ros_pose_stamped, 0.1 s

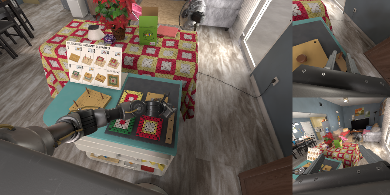R 466 -423 1402, 86 50 -7, 51 -86 6, 110. L 613 -3 893, 60 -47 -65, -61 -79 0, 30. Base. Camera 122 21 1584, 59 17 -79, 27 -96 0
right_pose: {position: {x: 0.4655, y: -0.4235, z: 1.4023}, orientation: {x: -0.700, y: -0.213, z: -0.663, w: 0.158}}
right_gripper: {position: 0.1100}
left_pose: {position: {x: 0.6132, y: -0.0031, z: 0.8929}, orientation: {x: 0.858, y: -0.295, z: 0.399, w: 0.135}}
left_gripper: {position: 0.0299}
base: {forward: 0.0000, left: 0.0000, turn_left: 0.000}

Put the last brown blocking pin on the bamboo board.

right_pose: {position: {x: 0.4657, y: -0.4236, z: 1.4022}, orientation: {x: -0.700, y: -0.213, z: -0.663, w: 0.158}}
left_pose: {position: {x: 0.6233, y: -0.0120, z: 0.8753}, orientation: {x: 0.858, y: -0.295, z: 0.399, w: 0.135}}
